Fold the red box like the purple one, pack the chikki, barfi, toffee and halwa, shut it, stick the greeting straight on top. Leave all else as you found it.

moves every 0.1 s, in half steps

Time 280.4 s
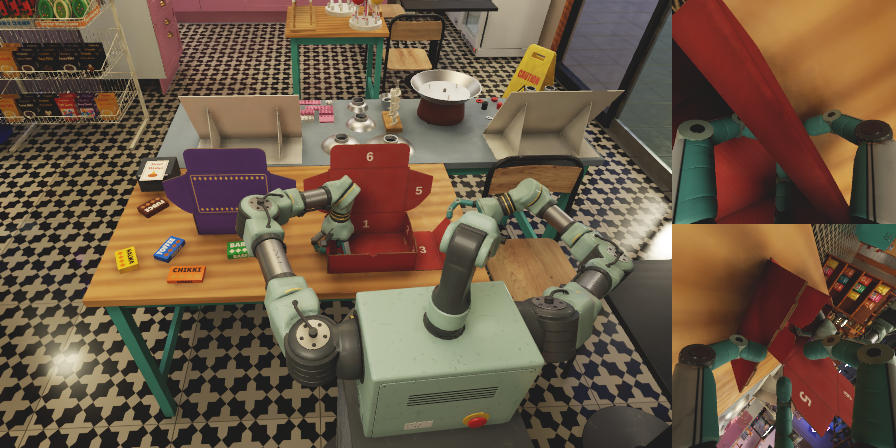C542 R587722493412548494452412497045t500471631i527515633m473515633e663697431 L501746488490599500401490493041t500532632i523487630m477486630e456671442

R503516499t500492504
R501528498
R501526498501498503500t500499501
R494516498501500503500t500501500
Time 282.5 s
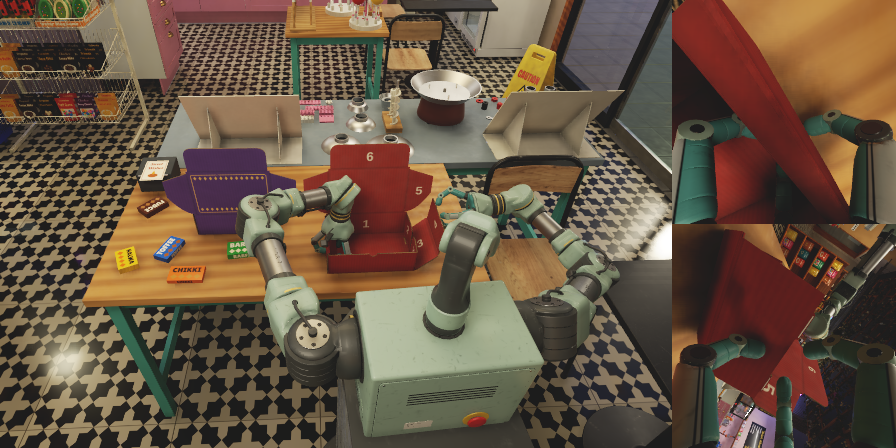C542 R575708492401516493484401499046t500469635i527515633m473515633e659705431 L501746488490599500401490493041t500532632i523487630m477486630e456671442

hold
R497498498
hold
R497498498
R482492498501500503500
R459484496499500509500
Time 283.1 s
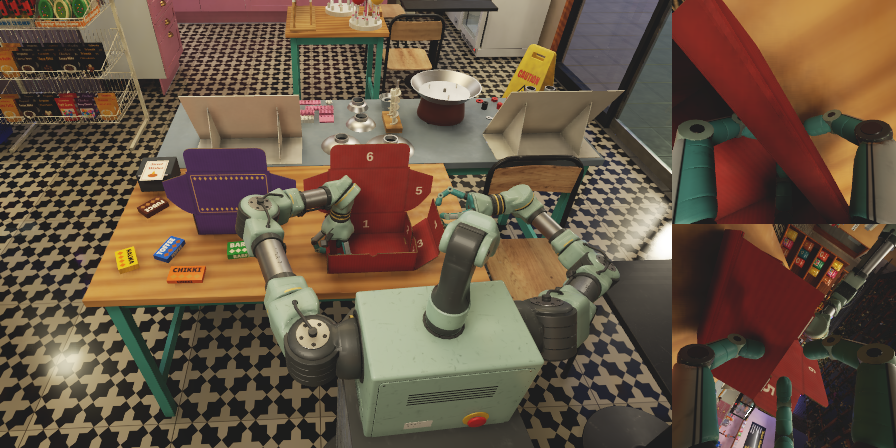C542 R575708492401515493485401499047t500469634i527515633m473515633e659705431 L501746488490599500401490493041t500532632i523487630m477486630e456671442

R434476494500500514500
R416474492499500516500
R409478492499500516500t500499501
R408488493498500513500e447538522
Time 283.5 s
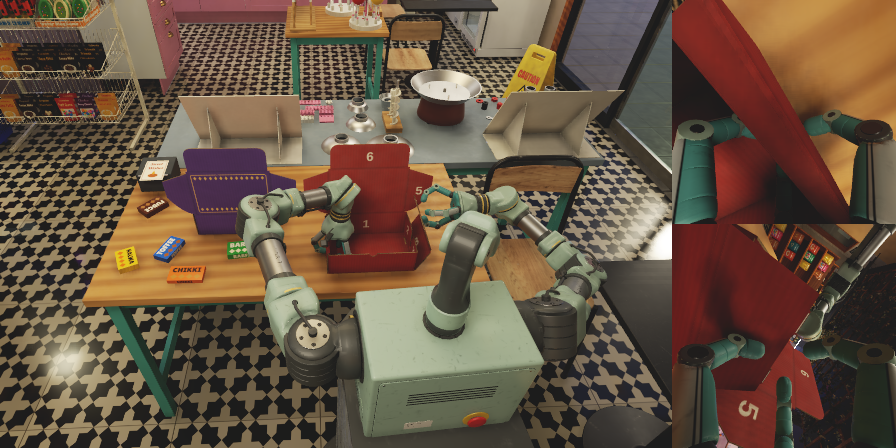C542 R561704491400506493494400500047t500469634i527515633m473515633e653709434 L501746488490600500401490493041t500532632i523487630m477486630e456671442

R430502493499500512500
R466516496
R501528498
R519530501499500497500 L501510496
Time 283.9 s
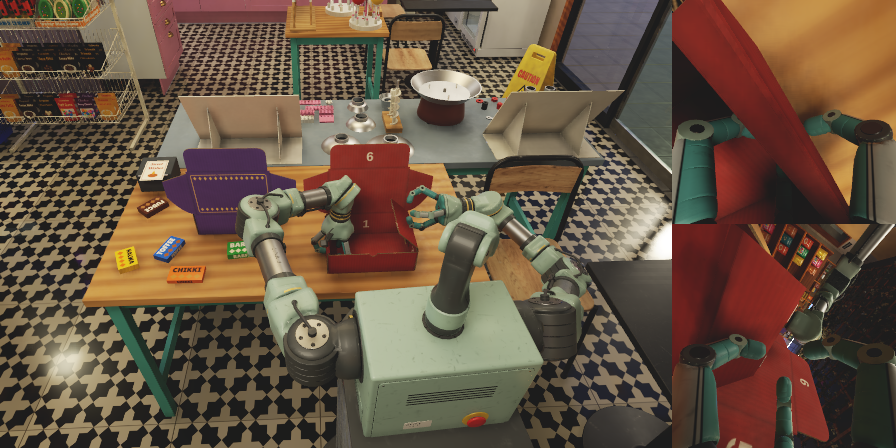C542 R553706491400501493499400500046t500470634i527515633m473515633e648714435 L501746488490600500401490493041t500532632i523487630m477486630e456671442

R526536501501500491500
R526536501501500484500
R522544500502500475500
R513548499501500467500t500497501
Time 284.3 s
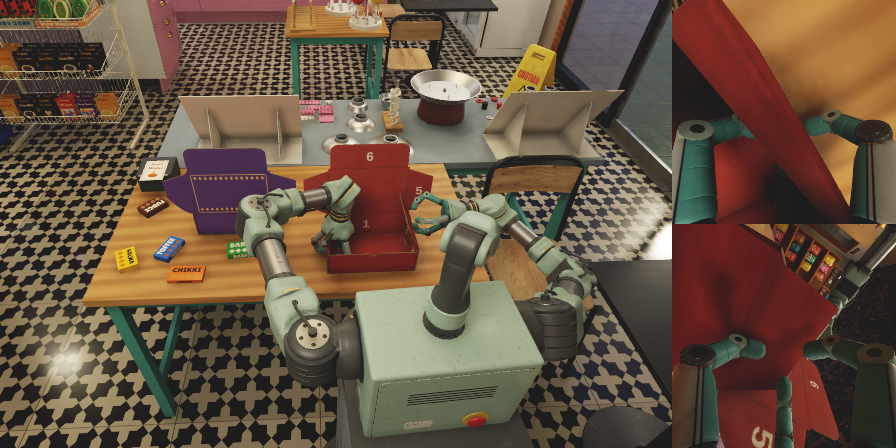C542 R558713491401510493490400499046t500469634i527515633m473515633e651713434 L501746488490600500401490493041t500532632i523487630m477486630e456671442

R499546497502500451500
R485532497504500433500
R473516496507500418500
R471514497507500408500
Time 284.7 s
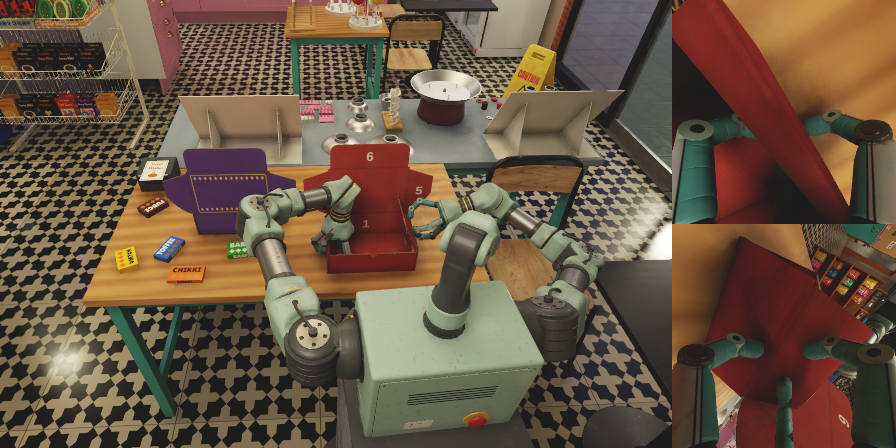C542 R557721491411546493454411497047t500467635i527515633m474516632e652700440 L501746488490599500401490493041t500532632i523487630m477486630e456671442

R471522497507500401500t500501498
R471530497507500394500
R475542498507500394500t500501498
R479552498506500398500
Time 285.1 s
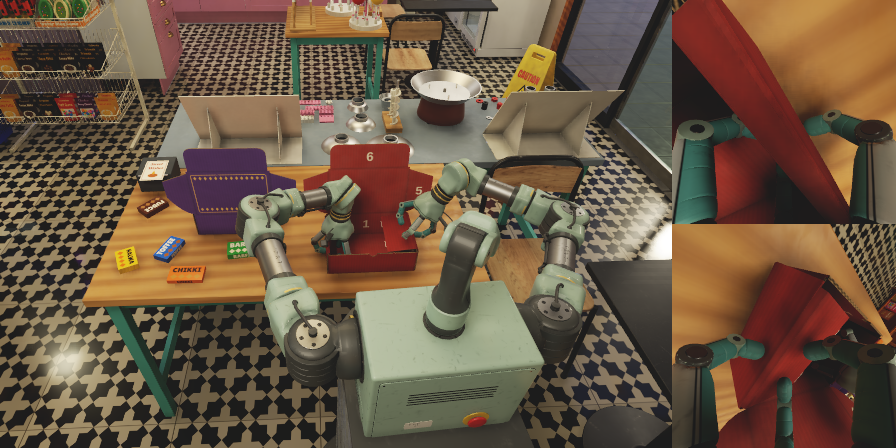C542 R553726491455589496411455493046t500468633i527516632m474516632e637677453 L501746488490599500401490493041t500532632i523487630m477486630e456671442

R489560498505502414500
R494560498505502436500t500500501i500499500m500499500
R498556499503500456500t500502500i497497499m504497499
R498552499504498466500t500505499i493496497m507495497
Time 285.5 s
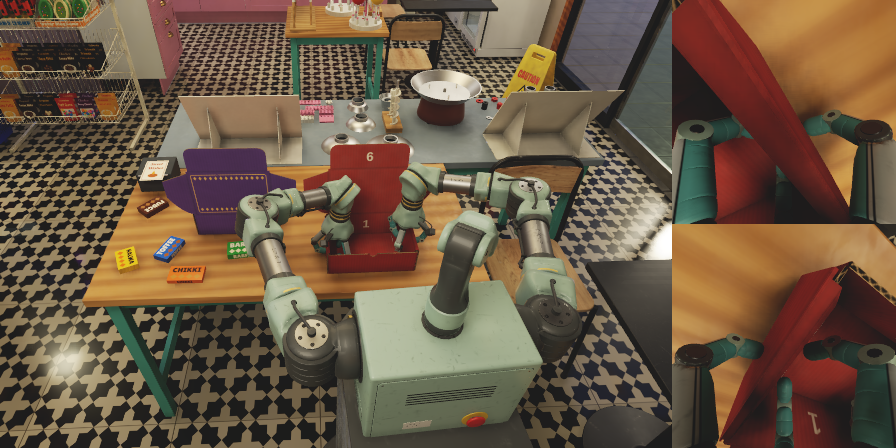C542 R553737491499600500400499493046t500468633i526516632m474516632e616669460 L500746488490600500401490493041t500532632i523487630m477486630e456671442

R499542497504500473500t500506498i493495497m507495497
R498524496501500484500t500504498i496497498m504497498
Rt500503499i500499501m500499501
Rt500502500i502500502m498500502
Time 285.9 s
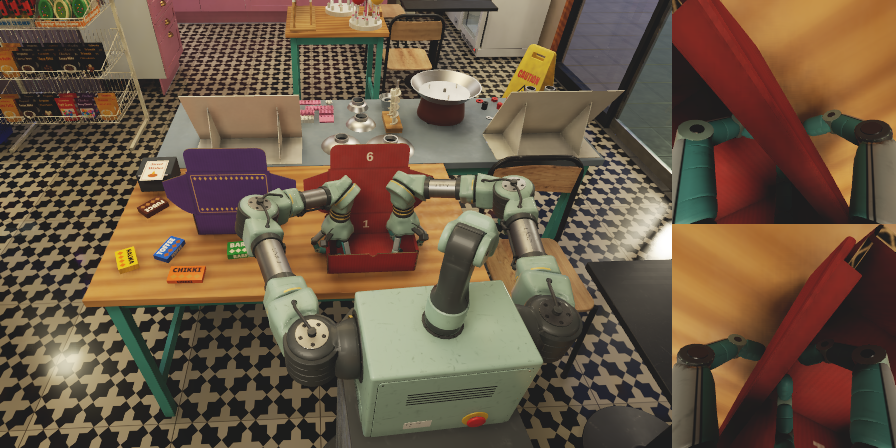C542 R553742491511599501401511493036t500470632i520513629m480513630e609669461 L500746488490600500401490493041t500532632i523487630m477486630e456671442

Rt500502500i503501502m497501502
Rt500501500
R501504498499500504500i503501501m497501501 L498504496499500497500
R507508500498500513500t500501500i503500501 L491494496500500490500
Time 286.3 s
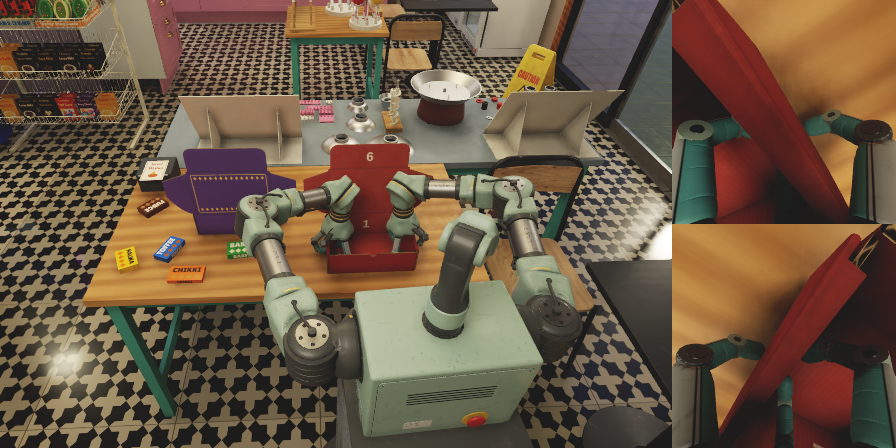C542 R553743491510599501401510493041t500469632i523515631m477514631e609669461 L500745488491600500401491493041t500531632i523486630m477486630e455671442

R512508501499500516500m498500501 L485490497499500487500
R517506500 L483490496
R520502499i502499501m497499501 L482492498501500496500t500501500i504501501m497501501
R523502499t500499500i503498501m496499501 L481494497t500501501i504502501m496502501
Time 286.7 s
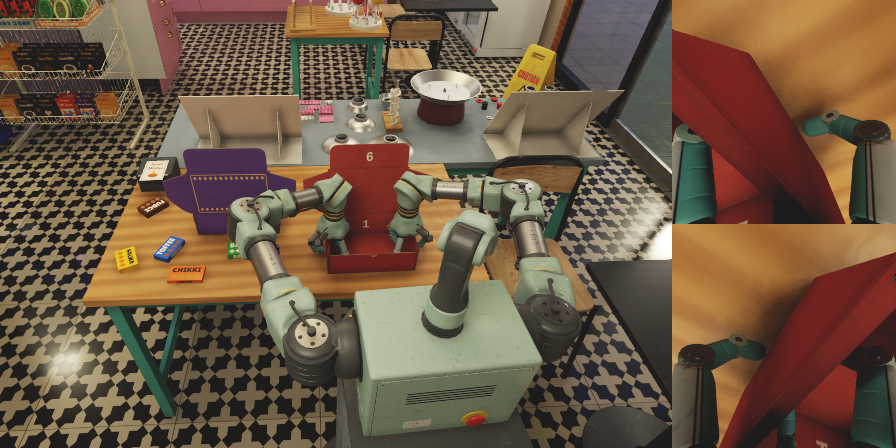C542 R555744491504600501400504492044t500470632i524519631m477519632e615671460 L498744487497600499400497493046t500530632i524481632m476481632e451671440

R524504500i503498501m496498501 L478496497i504502501
R524504500i503497502m496497502 L478496497
R526504501i504495502 L477498499m496506500
R526504501m495494501 L477498499i504506500m496508500
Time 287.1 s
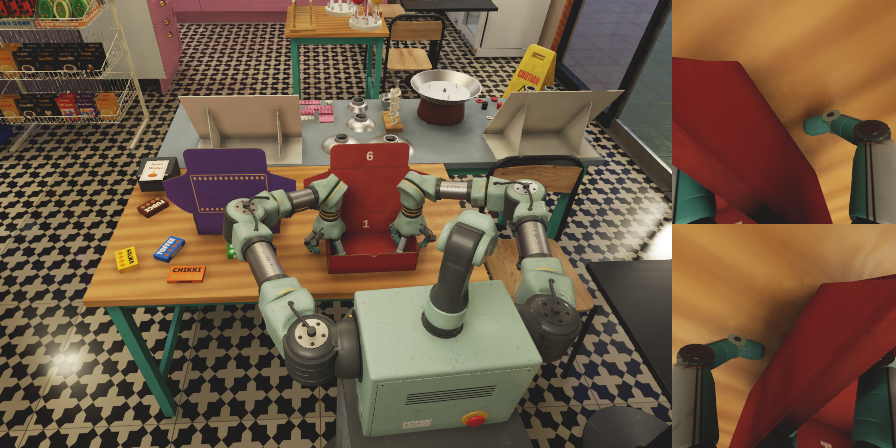C542 R557743491503600501400503492048t500469632i523522632m476522632e617671460 L496744487497600499400497494049t500531633i525479633m475479633e449671439

R526504501i505492502m495492501 L478498500i504507500m496509500
R524504500i505491502m495491501 L479498498i504508500m496510499
R522504500i506490502m495490501 Li504508500m497508499
R517504500i505490501 L487496498i503509500m497509499
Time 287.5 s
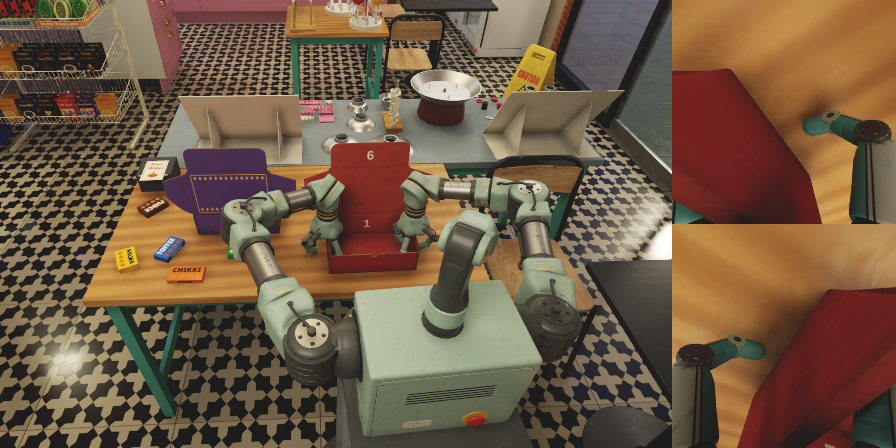C542 R559744491503600500400503492048t500469632i525520633m475520633e619671459 L494744487497600499400497494049t500531633i526480633m473481633e448671438

R521504497i505490500m495490500 L492496497i503510499
R526502494i505489499m495490500 L503496492i503510499m497510499
R542500488i505489499m495490499 L523498487i503510498m497510498
R562500484m496489499 L541498482
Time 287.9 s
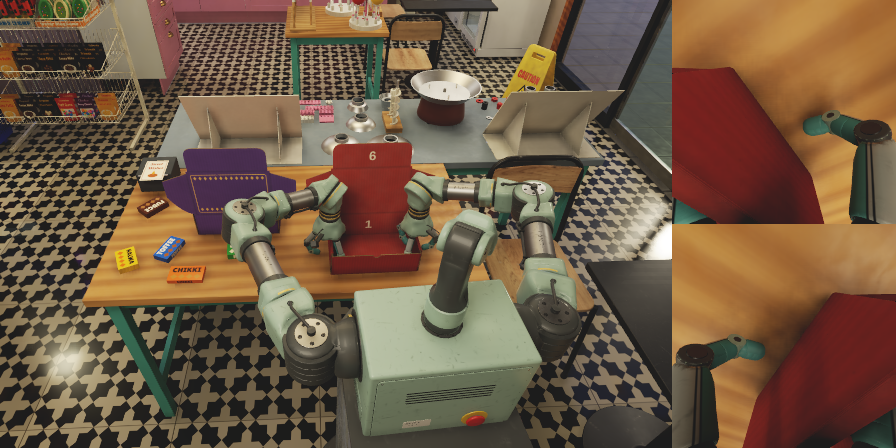C542 R563744490504600500400504492047t500469632i527517633m473517633e622671459 L497744486497600499400497494048t500531633i527483633m473483633e448671438

R581500477i505489499 L556498478i503510498m498510498
R593500474 L568496474
R597500471 L572496472i503510499
R596500473i504489498m496489499 L571496473
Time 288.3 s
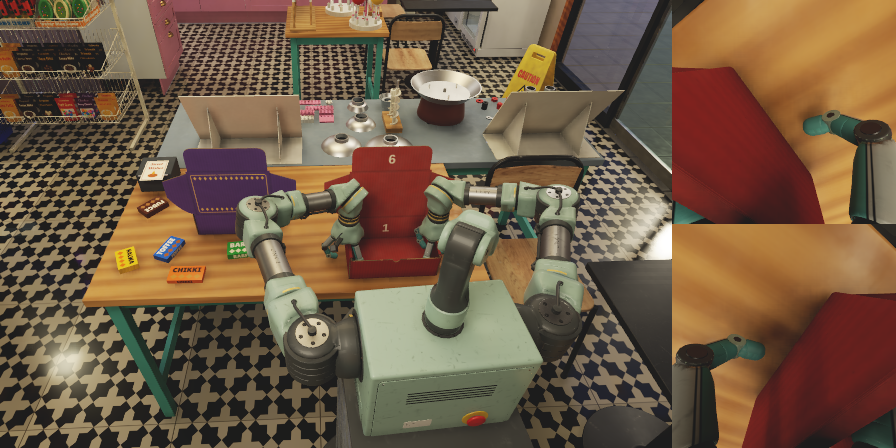C542 R577744486503600501400503492047t500469632i527517633m473517633e634670454 L511744482497600500400497494048t500531633i527483633m473483633e455672442

R583500477i504488498 L560498476i503511499
R568500481 L542498480m498511499
R548500487m497489499 L522498486i502511499
L504498493m498511498
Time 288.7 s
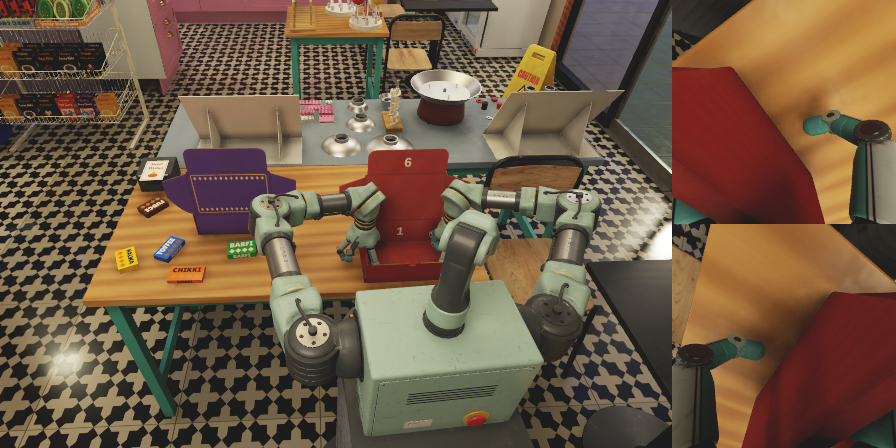C542 R586744483503600501400503492047t500469632i527516633m473516633e644670450 L521744478497600499400497494047t500531633i527483633m473483633e462672444

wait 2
Li502511498
Ri504488498
R504498498 L496498499i502512498
R486498495 L511498498m498511498
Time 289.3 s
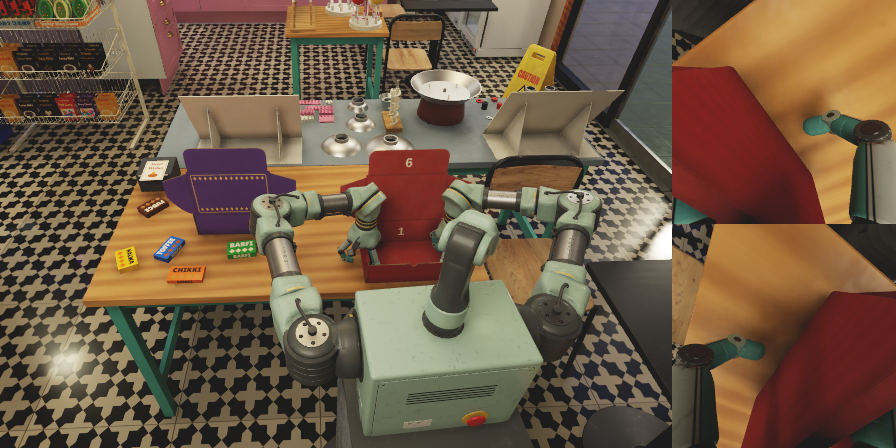C542 R586744483504600501400504492046t500469632i528515633m473515633e644670449 L521744478497600499400497494047t500531633i527484633m473484633e463672444

R477496494i503489498 L521502497
R479488495i502491498 L518510498m498508498
R488466497i500496499m499497500 L513514499i502505499m497505499
R494438498i499499500m501504501 Li501501500m498502500
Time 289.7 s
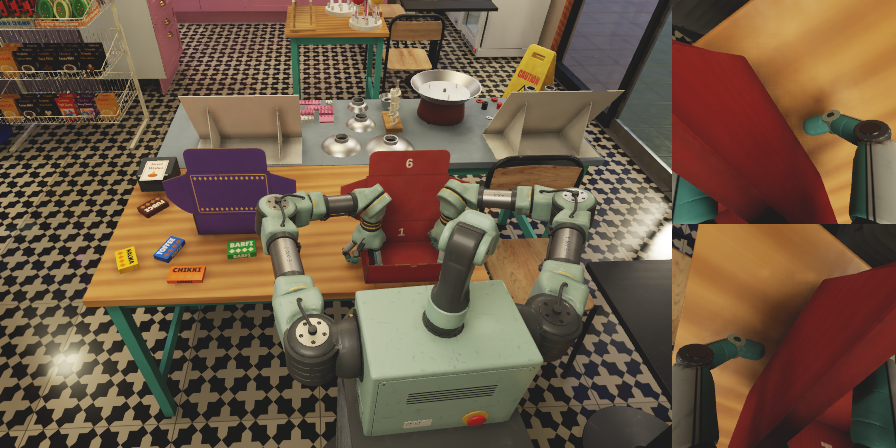C542 R583743482504600500400504493046t500469632i531505631m470506632e642669451 L525746479496600499400496493044t500531633i529496630m472495630e466673445

R497418498i498504501m502507501 Li502498502m498499502
R498408499i497508501m502508500 Li502495503m498496503
R500414500501498503500m502506500 Li502493504m498494504
R504426501498498506500i498506501 Li502492504m498493504
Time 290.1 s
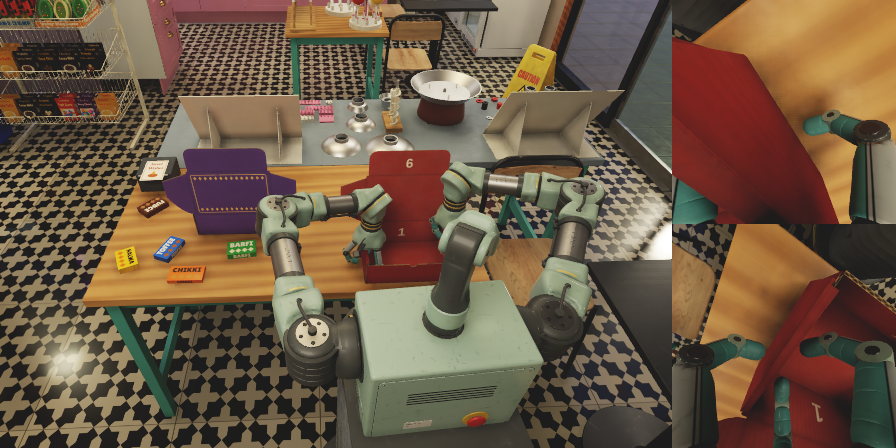C542 R583728482503600501400503493045t500469632i528512632m472514632e643661450 L525746479497600500400497493044t500531633i529496629m472495629e466674445

R514448500498500506500 L501506496500500500500i502491504m498492504
R527472499 Li502490505m497492505
R529492500501500503500i500501500 Li502490505m497492505
R520508499 Li503490505m497491505
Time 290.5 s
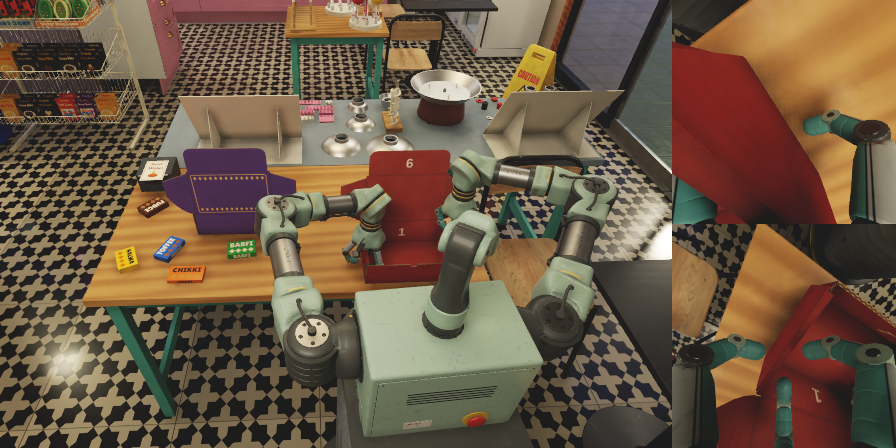C542 R587721483500600500400500492046t500469632i527515633m473515632e647658447 L524745479497600500400497493044t500531633i528490631m472491631e466674445

R507520500 L502500497i503491505m497491505
R500528500 L499486497i503491505m497491505
R498532499 L499462497i502491504m498491504
R498532499 L499436497i502493502m499492502
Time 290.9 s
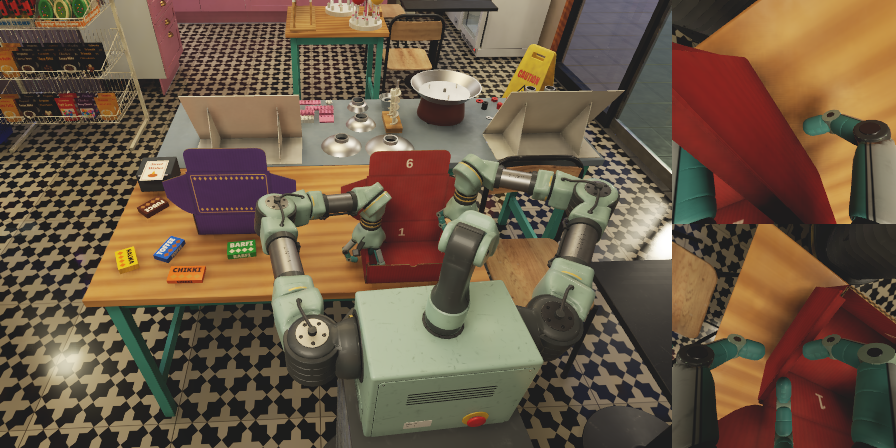C542 R587724483499600500400499492045t500469632i527514631m474514631e648660446 L524743478497600499400497493051t500531633i529481635m470482635e466672445

R502536497 L501414498i499501499m502500499
R502536497m499502503 L501408498i498505497m502504497
R504534498i499503505m500503504 L500424500m502505497
Ri500504507m500504506 L502454501i498503498
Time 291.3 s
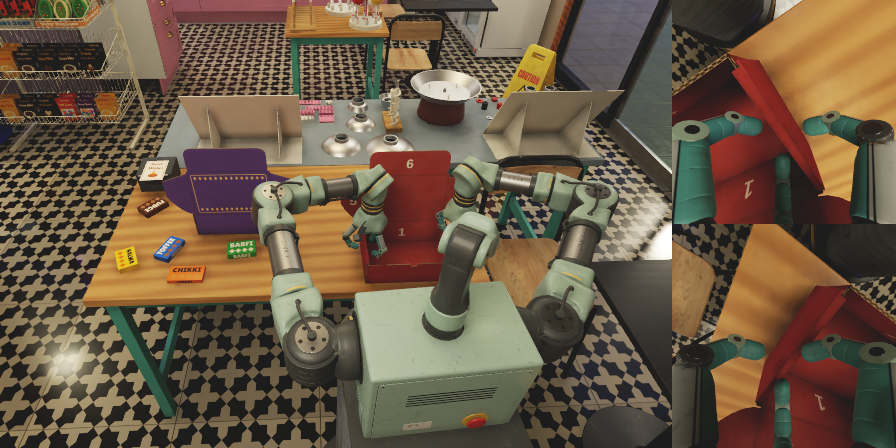C542 R587726483499600501400499492045t500469632i527513628m473513628e648662447 L524729478497600500400497493049t500531633i528482634m472482634e465662445

hold
Ri500505508m499505507
Ri500506509m499506508 Li500501500m500501500
hold
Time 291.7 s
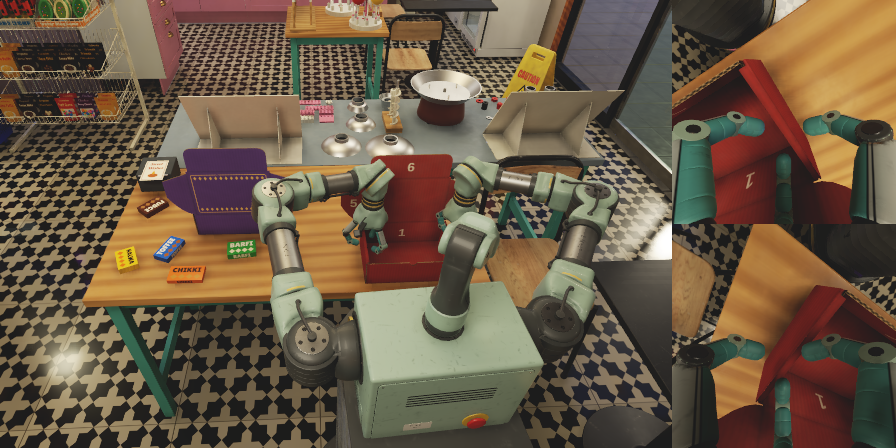C542 R587725483498600501400498492044t500469632i527513629m474513630e648661447 L524726478497600500400497493047t500531633i527484632m473484632e466661444

Ri500507509m498507508
Ri501507509m498507508 L499500502
Ri501508509m497507508
Ri501508509m497508507
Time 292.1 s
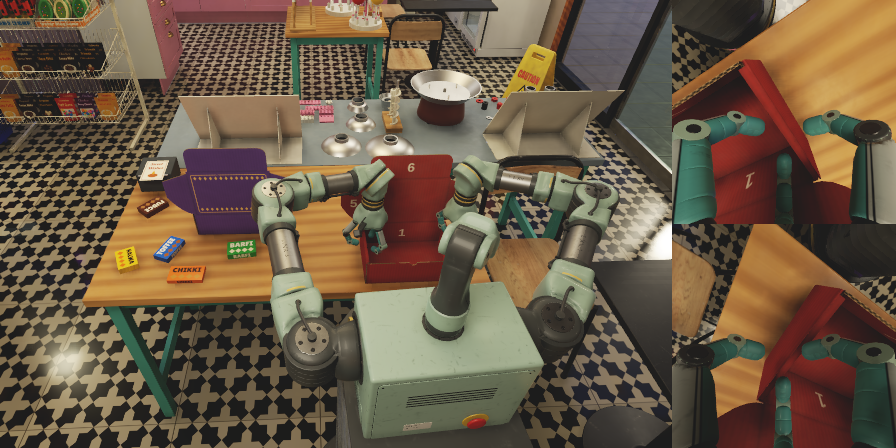C542 R587725483498600501400498492044t500469632i527514631m474514632e648661447 L524726478497600500400497493047t500531633i527485632m473485632e465661444

Ri501509509m496508507 L501500503
Rm496509507
hold
Ri502510509m496509507
hold
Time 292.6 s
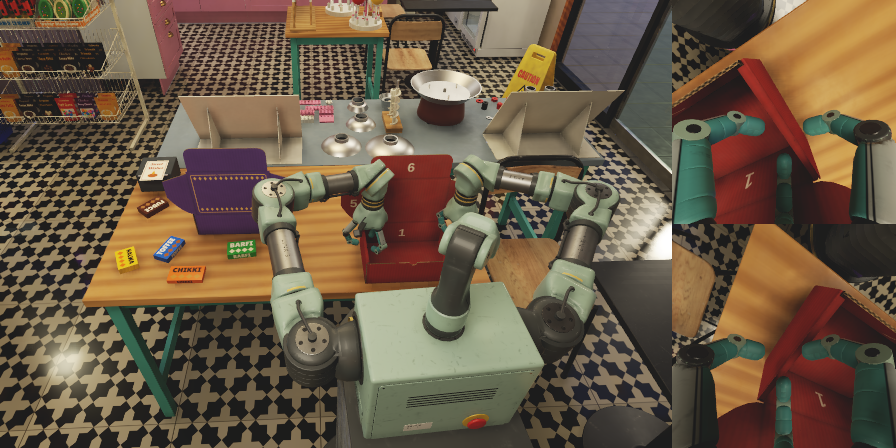C542 R587725483498600501400498492045t500469632i526514632m474515632e648661446 L524726478497600500400497493047t500531633i527485632m473485632e466661444

Rm495509507
Ri503510508 L499496502
R503532499m495510506 L496482502501500496500
R501522498i503511508 L490466500500498493500
R501514498i504511508 L478468500
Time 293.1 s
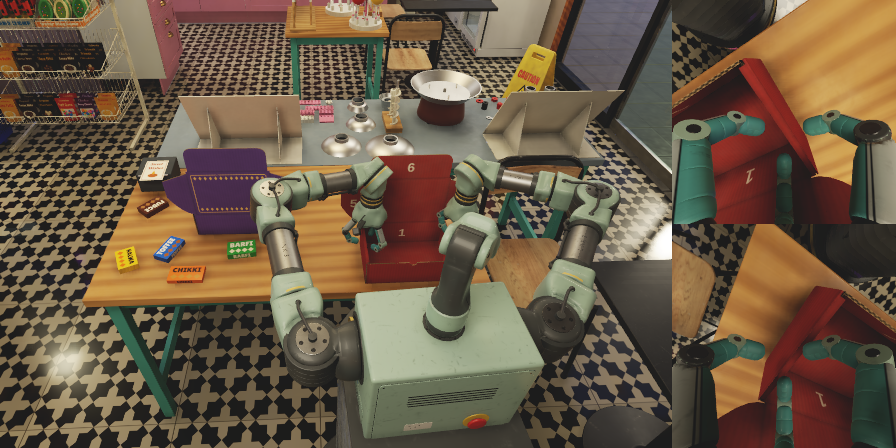C542 R587724483498600500400498492045t500469632i526516633m474516633e648661446 L524723478499600500400499493047t500531633i527485632m473485632e464660444

R499510497m494509506 L468482498499500497500
R498510496 L473502496
Rm494505504 L485514497
Ri504508504 L495524497
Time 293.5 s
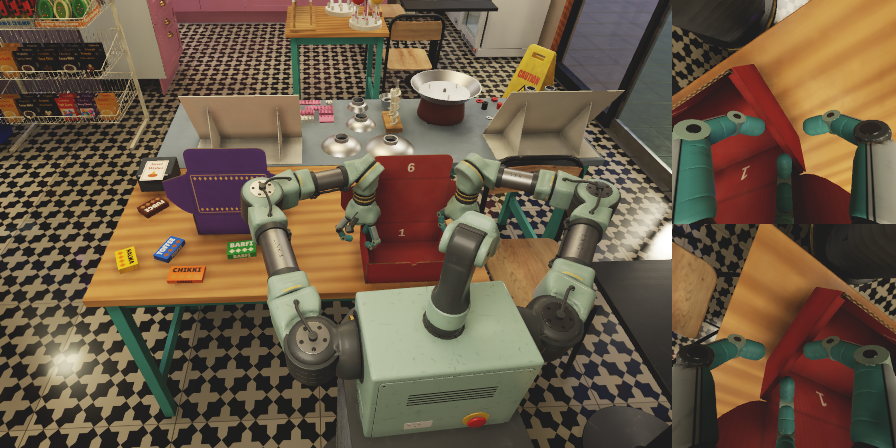C542 R588724483499600500400499492049t500469632i526517635m472521637e648660446 L520722478500600500400500493047t500531633i527485632m473485632e459659442

Ri505507504m498499499 L498530499
R498512499m503494495 L498532499
Ri506506503m504493495 L498538499
Ri506505503 L497538498m500499502
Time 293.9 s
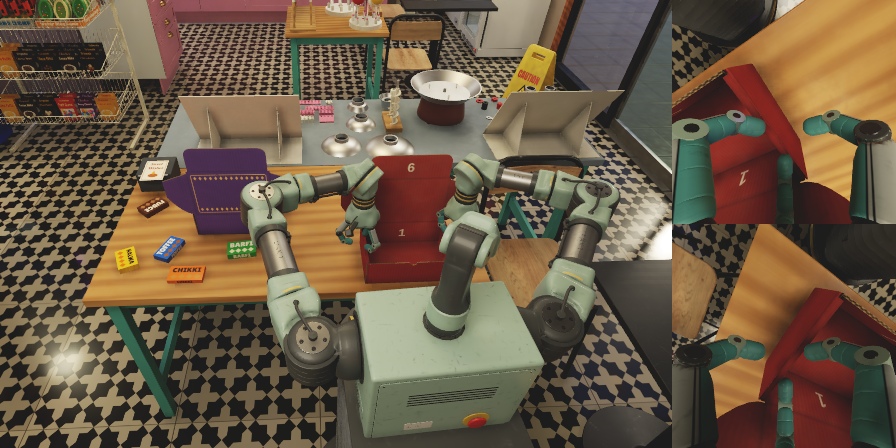C542 R588724483499600500400499492048t500469632i525518635m471519634e648660447 L520725478501600501400501493046t500531633i527486629m473486630e459662442

Li499498504m500498504
Ri507504503m502496498 L494534498i499497506
Ri507504503m502496498 Lm500496506
Ri507503503m502496498 Li499496508m500496507
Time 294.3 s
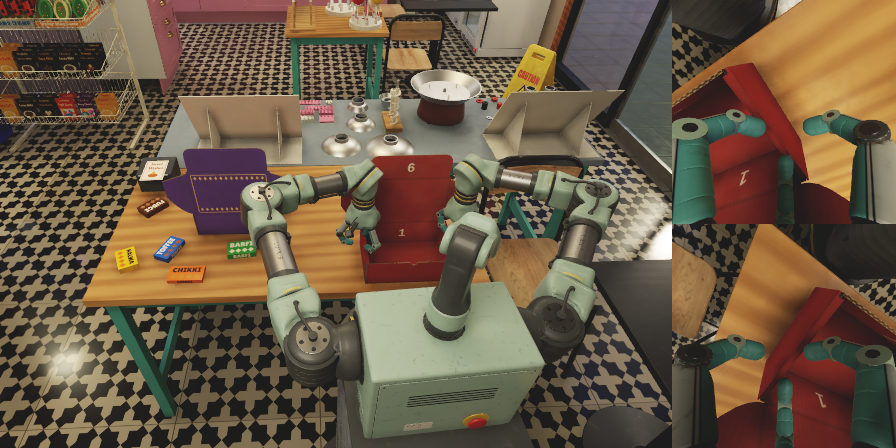C542 R587724483499600500400499492048t500469632i526517633m472518633e648660447 L520725478501600501400502493046t500531633i528487628m473487629e459662442

Rm502496498 Li499495508m500495507
Rm503495498 Li499495508m500495507
R501504498i507503503m501498499 L495534497i499494508m500494507
R501478498m500501500 L495522497m499494508
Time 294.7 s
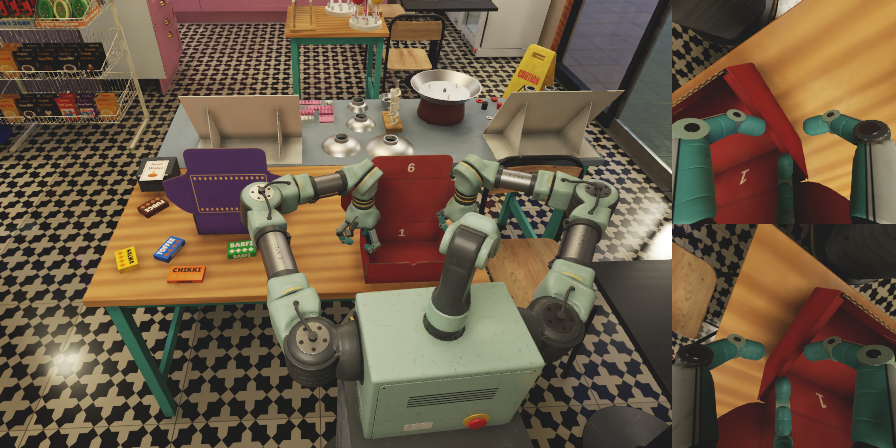C542 R587724483499600500400499492045t500469632i526517633m474513631e647660447 L520725478502600501400502493046t500531633i528486630m473486630e459662442

R502452497501496498500m499502501 L495510497i499494509
R521440490501468498500i503500501 L493496496498502503500i499494508m499494507
R545450477500438500500i496497498 L495484494501504503500i499494506m498494505
R565470469500416500500i495496497 L492470490501510503500
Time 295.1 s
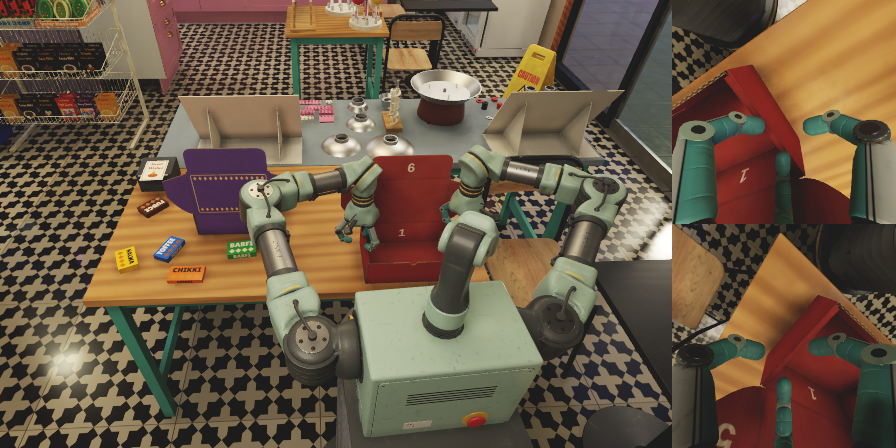C542 R591716482500600500403500475049t500469632i531518635m473515632e651655444 L519723478501600500400501494047t500531633i526482637m474482637e459660442

R570482465500410500500 L492458487501518503500i500497501m498497501
R570488465500408500500e549482453 L490452483500524500500i500502497m500503497
R567490466500406500500 L486458481500530500500i500504495m501504496
R566490467500406500500i499500500 L482470480500534500500m501504496
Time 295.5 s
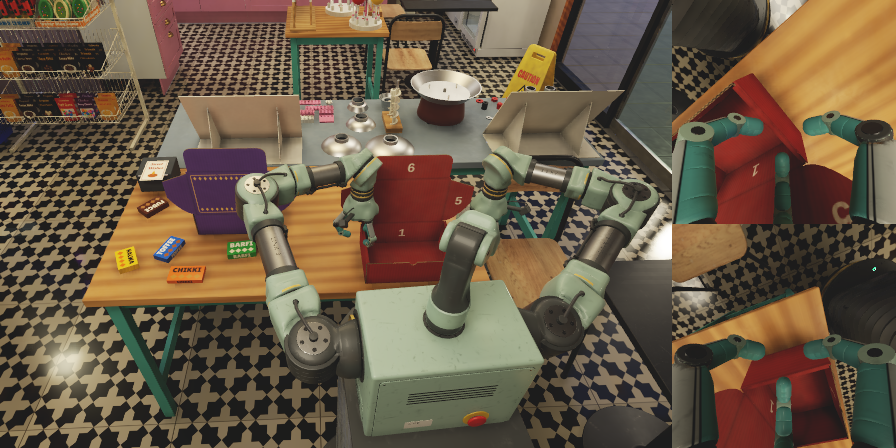C542 R604714476499600500432500426046t500469632i528516633m473515632e661652434 L518716476500600500400500507047t500531633i526482635m473482635e457654440

R567490468501406498500 L479478478500538500500i501502497
R567490468501406498500 L480484479500536500500
R565490469501410498500 L484488482500532500500
R555492472498424499500 L486490485500526500500
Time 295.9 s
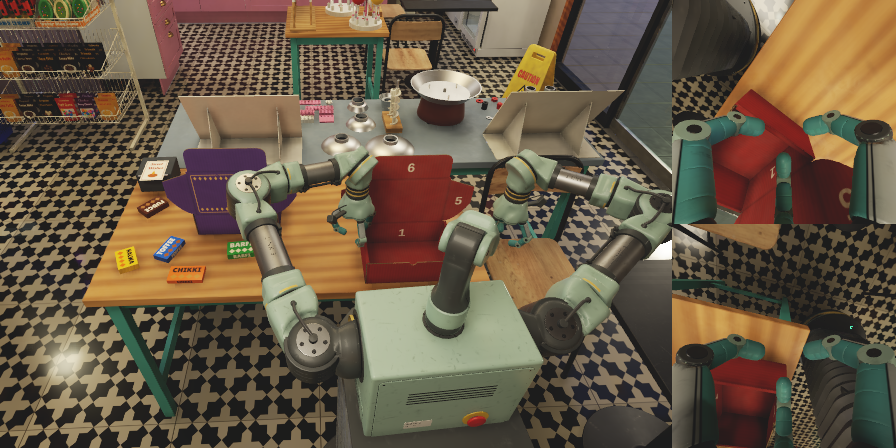C542 R617713470500600501484500401046t500469632i527516633m473515632e670652424 L515713473500600500404500529046t500531633i527484633m474484633e453651438

R542494478498442499500 L487494487500520500500
R522494489498464499500 L491494492500514500500
R508496496
hold
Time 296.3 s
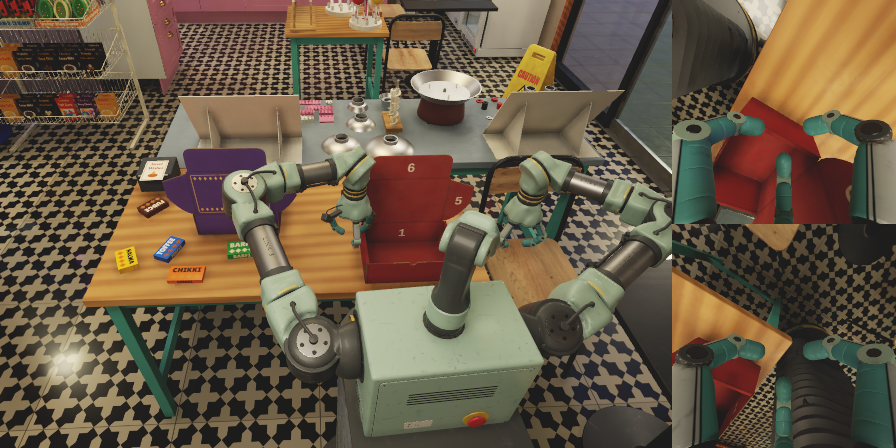C542 R622712468500600500512500401046t500469632i527516633m473515632e673652419 L513712471500600500408500539046t500531633i527484633m473484633e452650437

hold
L499498497
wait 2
R499496497 L498498496
L497498493
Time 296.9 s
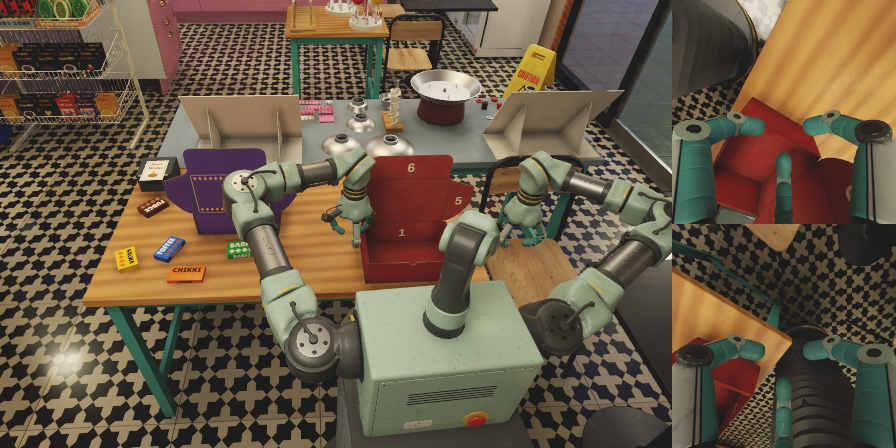C542 R622712468500600499512499401046t500469632i527516633m473515632e673652419 L513712471500600500408500539046t500531633i527484633m473484633e452650437

hold
hold
hold
hold
Lt500505504i505498505m495498504
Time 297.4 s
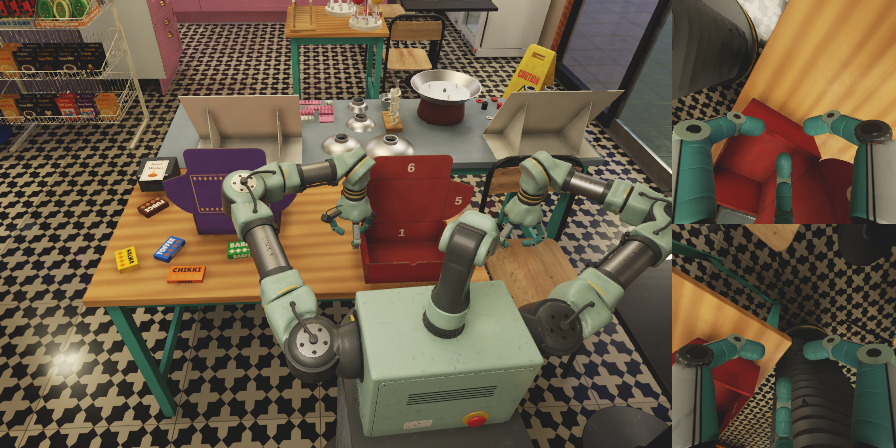C542 R623712468500600499512499401046t500469632i527516633m473515632e673652419 L513712471500600500408500539046t500531633i527484633m473484633e451650437

Lt500518512i517490513m482490512
Lt500535514i533481514m467481514
Lt500538509i537479508m463478508
Lt500528502
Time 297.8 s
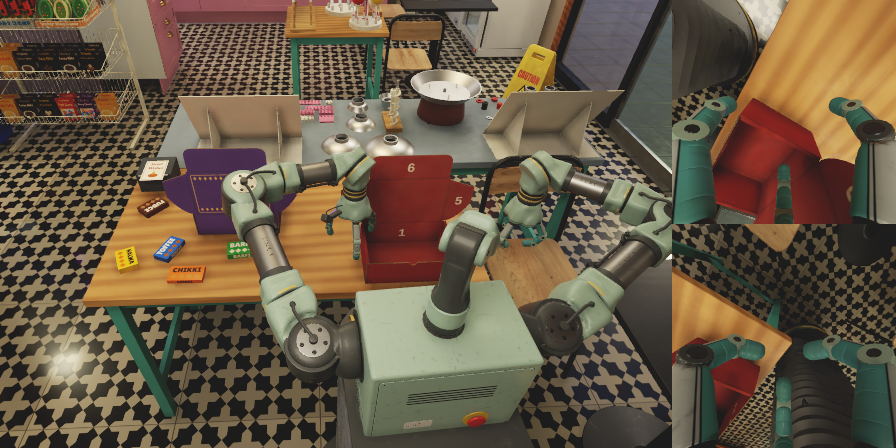C542 R623712468500600499512499401046t500469632i527516633m473515632e673652419 L513712471500600500408500539128t500570648i563464648m437463648e451650437

Lt500518498i513493498m487492498
hold
Lt500504499
Li501499500m499500500
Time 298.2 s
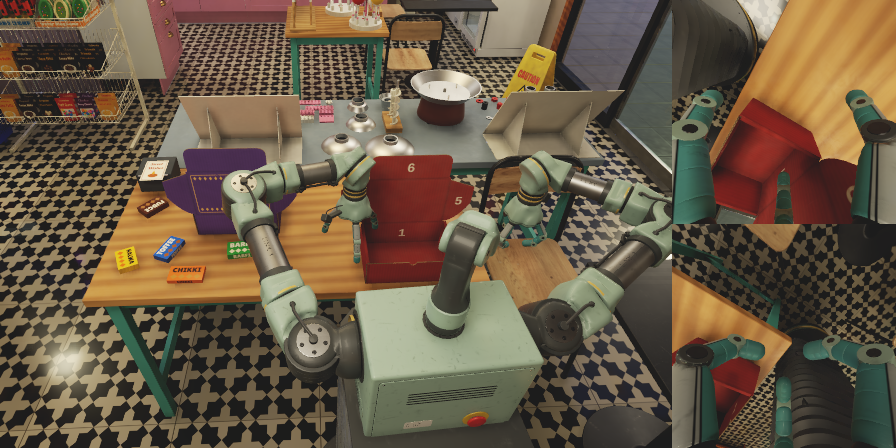C542 R623712468500600499512499401046t500469632i527516633m473515632e673652419 L513712471500600500408500539142t500582646i570460646m430459646e451650437

hold
hold
Rt500495505i504502504m495503505
Rt500481513i517510513m483510513
Rt500463515i533519515m467519515
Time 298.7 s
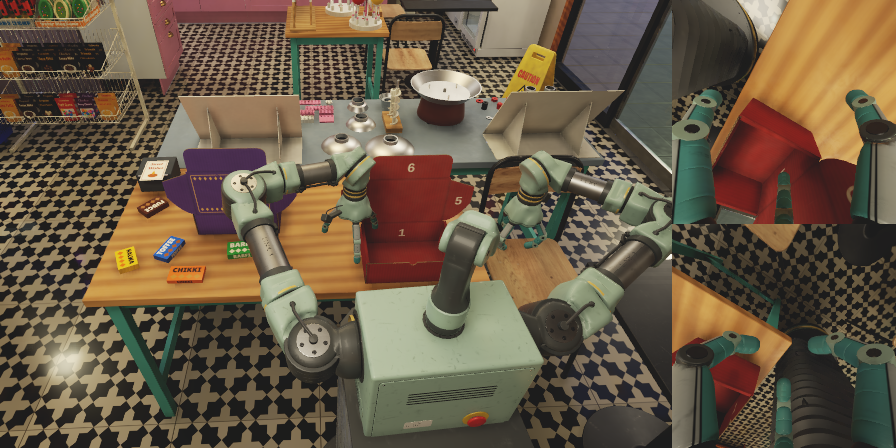C542 R623712468500600499512499401071t500456642i538522642m462522642e673652419 L513712471500600500408500539142t500582646i571459647m429459646e451650437

Rt500462509i537521508m463522508
Rt500472502i526515501
Rt500484498i513508498m487508498
Rt500492498i505503499
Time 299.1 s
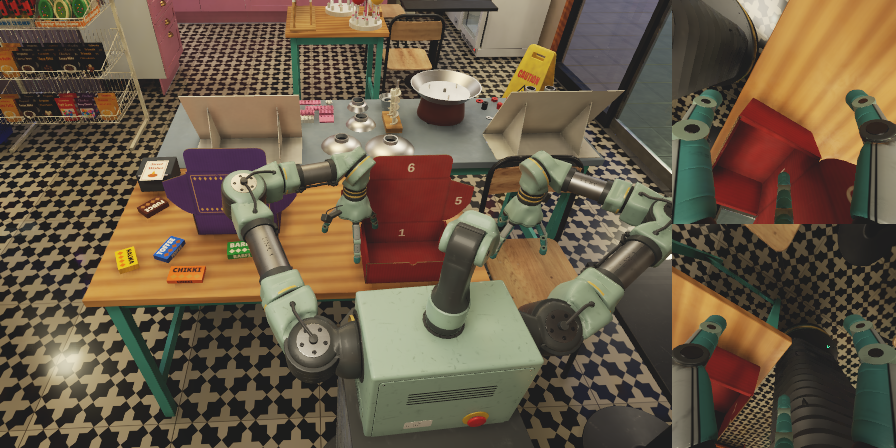C542 R623712468500600499512499401142t500420647i570541647m430540647e673652419 L513712471500600500408500539142t500582646i571459647m429459646e451650437

hold
Rt500503500i497498500m503498500 L494496498t500496500i497502500m503502500
Rt500508500i496497500m504497500 L470498501501494498500t500487500i490506500m511506500
Rt500506500i496498500m504497500 L441498506503488499500i490506500
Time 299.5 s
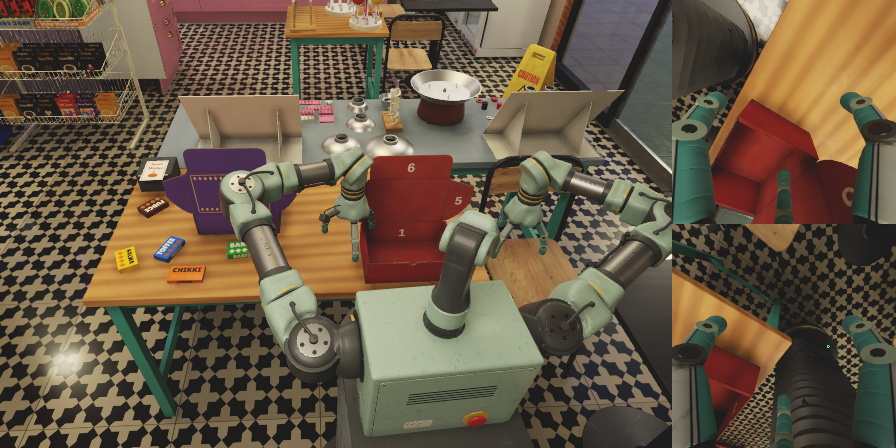C542 R623712468500600499512499401137t500424647i567539647m433538647e673652419 L510712471500600500407500537131t500573647i564463647m437463647e450650436

R498496496t500504500i497498500m504498500 L401502510504482498500t500490500i491506500m510506500
Ri496498500m504498500 L376502512504478498500t500494500i491506500m510506500
Rt500502500m504498500 L360502514504474498500t500495500i490505500m510506500
Rt500502500i497498500m503498500 L357500514504474498500t500495500i490505500m509505500
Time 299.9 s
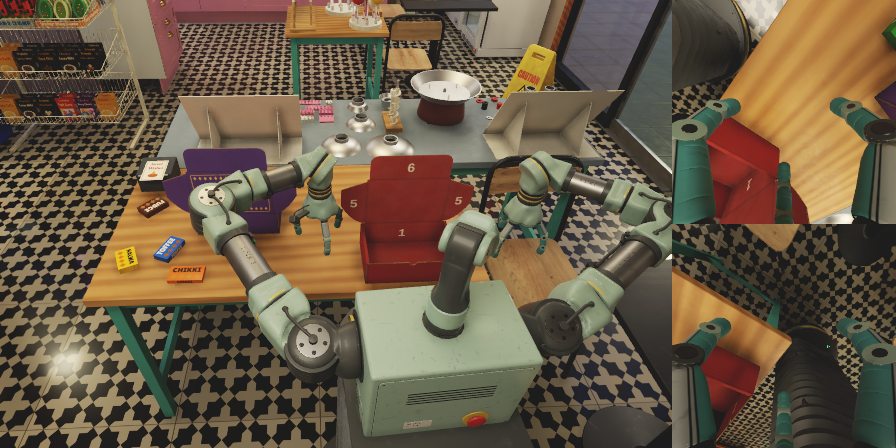C542 R622712468500600499512499401128t500427647i563536647m438536647e673652419 L488713474502600503403501524107t500564647i552470647m448470647e436652427

Rt500503500i497498500m503498500 L357502514504474498500t500494500i496502500m504502500
Rt500503500i497498500m503498500 L359502516504474498500t500493500i496502500m503502500
Rt500503500i497498500m503498500 L359502516506474499500t500501500i498501500
Rt500503500i497498500m504498500 L359502516506472499500t500499501i493505500m508505500
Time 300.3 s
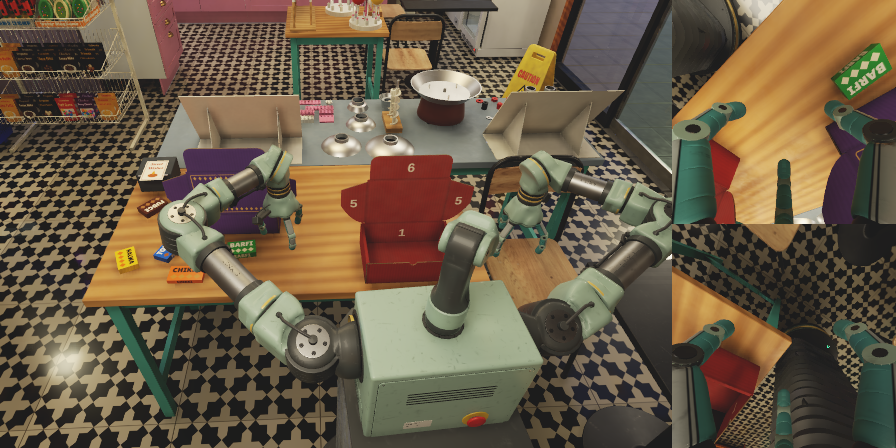C542 R622712468500600499512499401120t500431647i559534647m442533647e673652419 L463713477503600506400502507098t500560647i548472647m452473647e423655416

Rt500503500i497498500 L357502514506472499500t500497500i499501500m501500500
Rt500503500i497498500m504498500 L359502516504474498500t500498500m501500500
Rt500503500i497498500m504498500 L363508523504474498500t500496500m497498500
Rt500503500i497498500 L374516533504476498500t500497500
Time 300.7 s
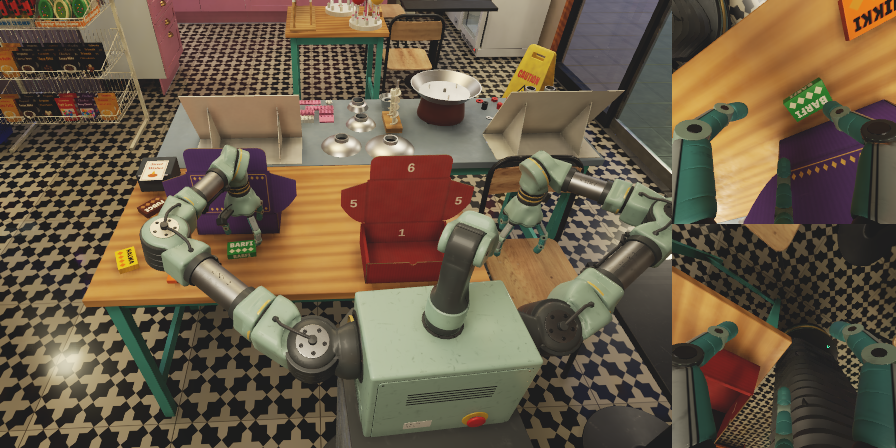C542 R622712468500600500512500401111t500435647i556532647m446531647e673652419 L437715481503600509401504490093t500556647i547473647m454473647e417657408

Rt500503500i497498500m504498500 L410526543503482499500
Rt500503500i496498500m504498500 L456532547502490501500
Rt500503500m504498500 L491524535
Rt500503500i496498500m504498500 L502510518
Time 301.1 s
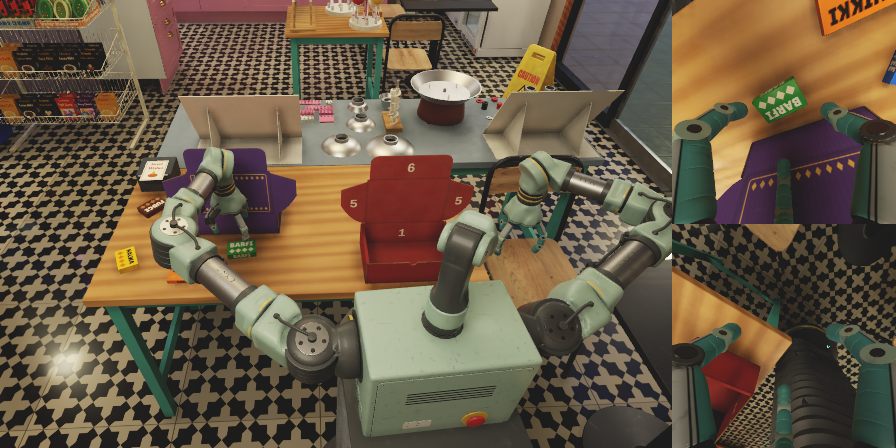C542 R622712468500600499512499401103t500439647i552530647m450529647e673652419 L428720489503600509401504484093t500554647i547473647m453473647e419661412

Rt500503500i496498500m504498500
Rt500503500i496498500m504497500
Rt500504500i496498500m504497500
Rt500504500i496498500m504497500
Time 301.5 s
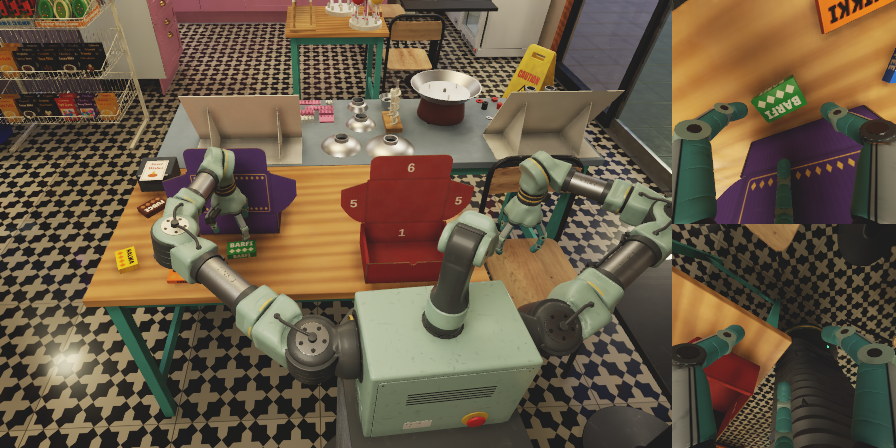C542 R622712468500600500512500401093t500443647i547527647m455526647e673652419 L428720489503600510401504484093t500554647i547473647m453473647e419661413

Rt500504500i496498500m504498500
Rt500503500i496498500m504498500
R501498498t500503500i496498500m504498500 L503496499
Rt500504500i496497500m504498500
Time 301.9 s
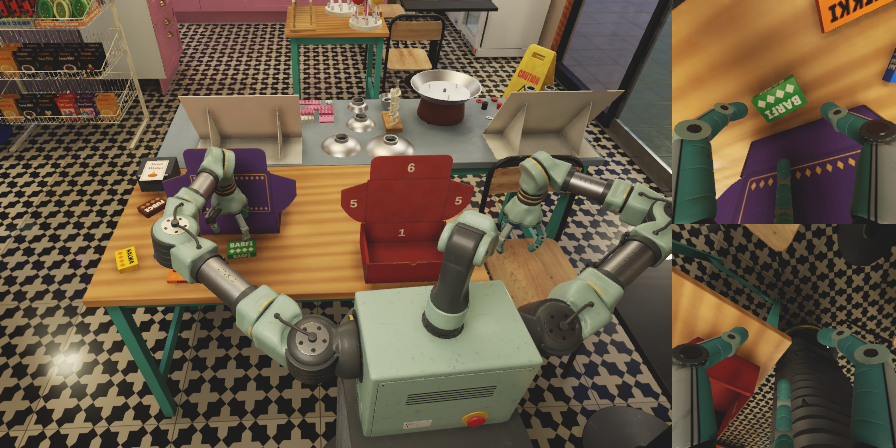C542 R622712468500600499512499401083t500447647i543525647m459523647e673652419 L429720489503600510401504484093t500554647i547473647m453473647e419661413

Rt500504500i496497500m504497500
R501498498t500504500i496497500m504497500
Rt500505500i496498500m504497500 L499498497
Rt500505500i495498500m505498500
